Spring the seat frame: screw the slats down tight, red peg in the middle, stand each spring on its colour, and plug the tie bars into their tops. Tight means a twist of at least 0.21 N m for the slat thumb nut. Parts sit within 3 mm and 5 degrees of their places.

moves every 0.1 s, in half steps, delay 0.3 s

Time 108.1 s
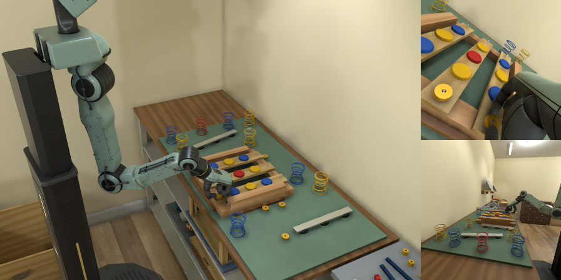C532 R509763569500600500596500529009t518536629i525575631m508554576r487551568e404741572

R499502496498520501500t509517492
R499502496500516500500
R499502496500516500500
R499502496500516500500
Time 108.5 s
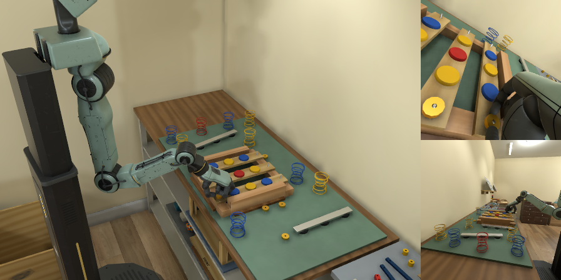C532 R509763569500600500600500507009t517536629i525576631m508554576r487552568e402741572

R499502496498514501500t511517492
R499502496498510501500
hold
hold
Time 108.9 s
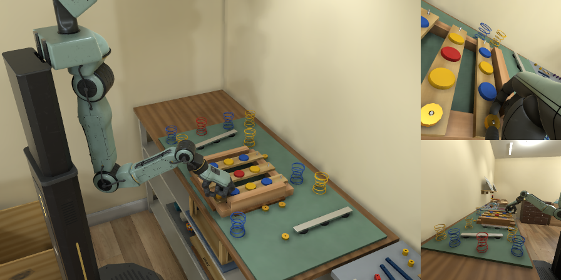C532 R509763569500600501600500497009t517536629i525576631m508554576r487552568e401741572

R500500500500500500500
hold
Rt512518491
hold
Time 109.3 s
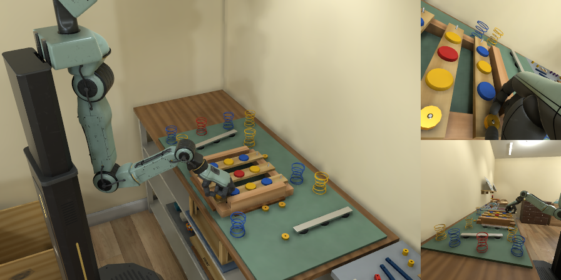C532 R509763569500600500600500496010t518536629i525576631m508554576r487552568e401741572

R499500498t507511495i501490495
R499502496500506500500t501502499i500498499
R499502496498508501500t499500500i500501500
Rt499499500
Rt500498500i500501500
